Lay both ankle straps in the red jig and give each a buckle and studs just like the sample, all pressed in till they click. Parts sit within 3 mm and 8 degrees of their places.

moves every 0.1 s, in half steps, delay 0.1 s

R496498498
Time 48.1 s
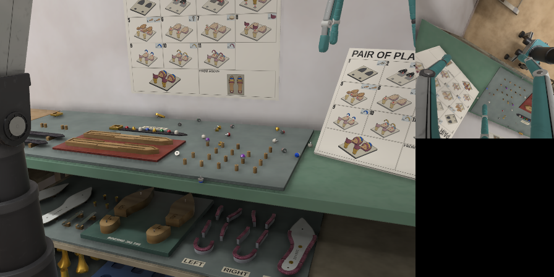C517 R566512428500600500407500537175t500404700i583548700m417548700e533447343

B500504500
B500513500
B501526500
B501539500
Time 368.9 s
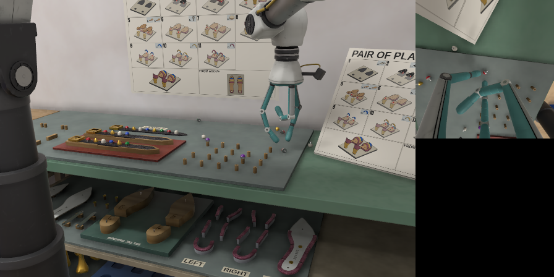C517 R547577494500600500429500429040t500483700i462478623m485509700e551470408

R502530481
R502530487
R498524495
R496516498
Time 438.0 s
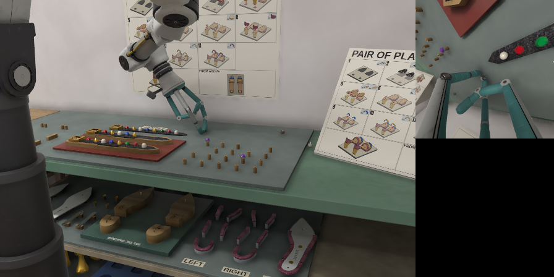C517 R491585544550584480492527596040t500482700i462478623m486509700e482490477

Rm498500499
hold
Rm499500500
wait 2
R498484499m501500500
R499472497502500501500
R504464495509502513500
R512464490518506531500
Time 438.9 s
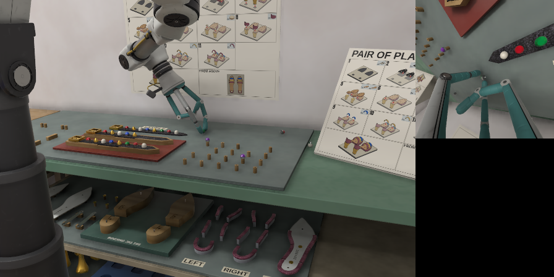C517 R490583544550584480492527596040t500482700i462478623m485509700e483489477

R525466485532510558500e678482417
R536470480543514581500e703490374
R544474477549516597500e699500337
R545480475550516602500e666514323
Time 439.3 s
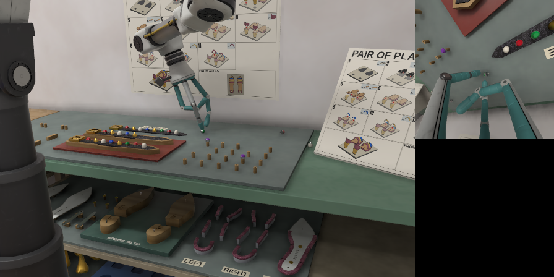C517 R492580543527596491491512599040t500482700i462478623m485509700e507487467

R541486480546516593500e620518345
R534496485537512576500
R521500494525508550500
hold
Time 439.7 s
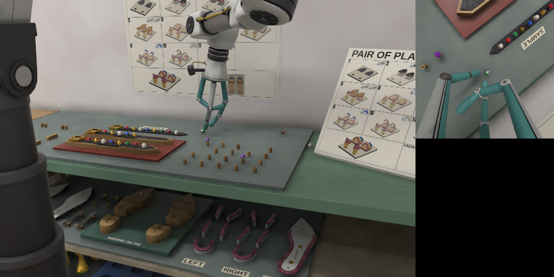C517 R496578541476596515500485599040t500482700i462478623m485509700e530489442

R500498500506502512500
hold
hold
hold
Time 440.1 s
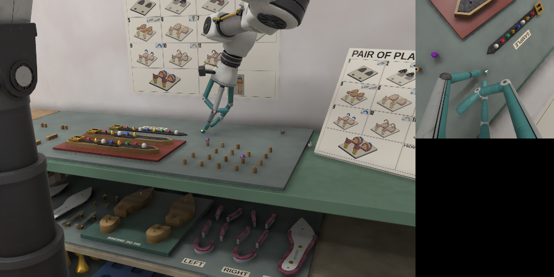C517 R496578541465591521504479598040t500482700i462478623m485509700e532491437

hold
hold
hold
R496504498509496518500
R496510500518492536500
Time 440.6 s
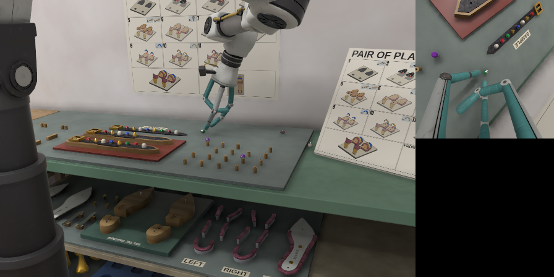C517 R496578541465591521504479598040t500482700i462478623m485509700e532491437

R497518501527488549500
R496518503528488552500
R493518505524492538500
R488518507514496522500
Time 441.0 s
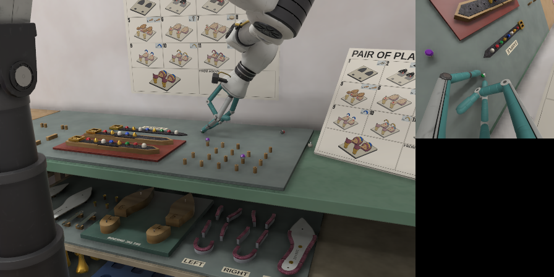C517 R495580542442576528505468595040t500482700i462478623m485509700e531495434

R486514506
R488512503
hold
hold
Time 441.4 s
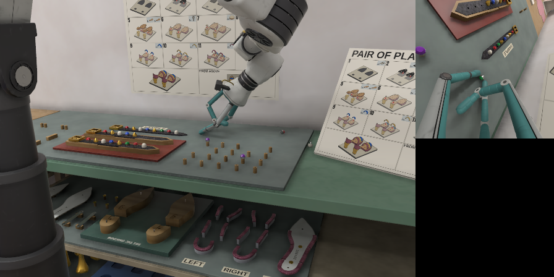C517 R492582544437571531506465593040t500482700i462478623m485509700e528498435

R496500498t500500499
Rt500500499
hold
hold
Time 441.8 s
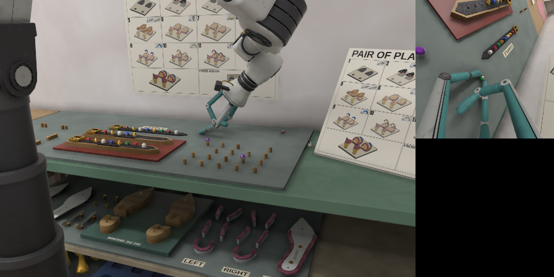C517 R492583544437571531506465593040t500483699i462478623m485509700e528498435

Rt500502501m502498501
hold
hold
Rt500502501m502496500
Rm503496499
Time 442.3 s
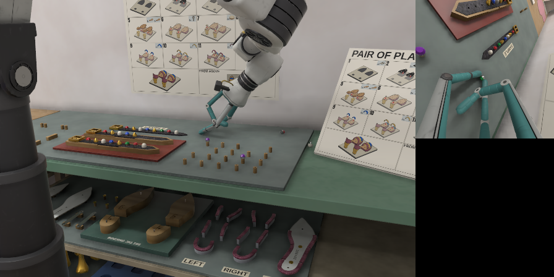C517 R492583543437571531506465594037t500484700i462478623m487508701e528498435

Rm504496498
Rt500503500m505497498
Rt500504499
Rt500506499m504498499
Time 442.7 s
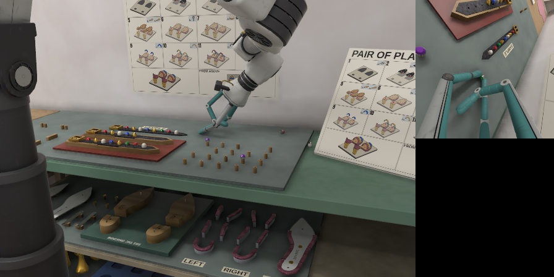C517 R492583543437571531506465594034t500486701i462478623m490506700e528498435

Rt500506498
Rt500506498
Rm503495498
Rm502494498
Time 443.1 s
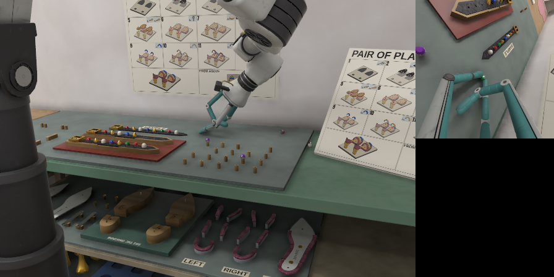C517 R492583543437571531506465594032t500489700i462478623m490508700e528499435

hold
R495492497503498495500
R486484493508494484500
R468476484515486465500
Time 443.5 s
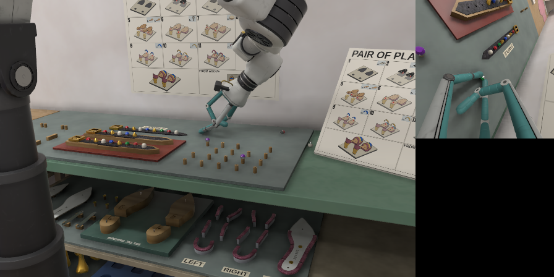C517 R492583543438572531505464593033t500489700i462478623m489507700e528498435

R443470470522478442500
R417470460528468425500
R397470452528462414500
R385472449527458408500
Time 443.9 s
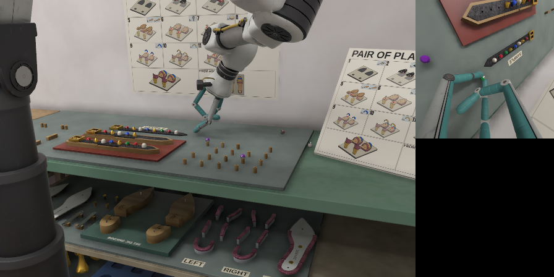C517 R486580539458585533481456588033t500489700i462478623m488507700e533496428

R382474450524458405500
R384478450518456404500
R388482452514456402500
R389488453505456402500
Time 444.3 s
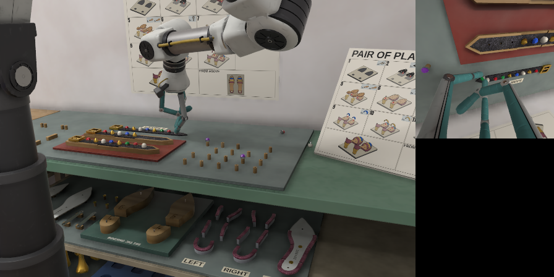C517 R470578530496592538440468573033t500489700i462478623m488507700e529500430

R390494451501458402500
R396498454494462406500
R406502456490466411500e359528603
R424504465488474423500e372518585
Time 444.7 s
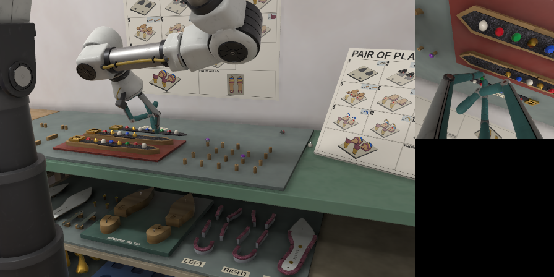C517 R456577523534584542417506555033t500489700i462478623m488507700e512507446

R443508475490482442500
R466510483493488463500
hold
hold
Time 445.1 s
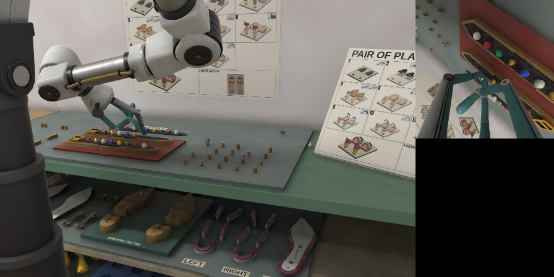C517 R448578519554572544418534546033t500489700i462478623m488507700e493509457

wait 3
R496498498
hold
hold
R496500498
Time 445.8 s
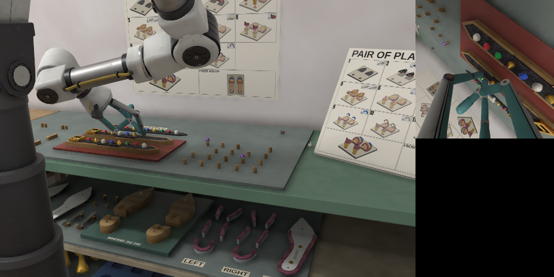C517 R448578518555571544418536545033t500489700i462478623m488507700e492510457

hold
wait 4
R496500498501502498500
R495502497
R495504497
